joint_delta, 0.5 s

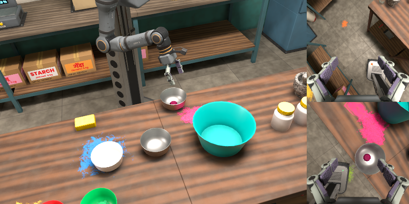R joints -15 8 127 4 -88 -3, 424 -243 123, 40 -4 -92, 12 -99 9, 106. L joints 32 94 138 93 -99 -130, 388 330 471, 39 14 -91, 11 -99 -11, 106. Torso joints 811. Camera 911 -1160 913, -43 61 -67, 85 52 -8

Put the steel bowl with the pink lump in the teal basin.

R459406523396526480501 L493524500511523499500
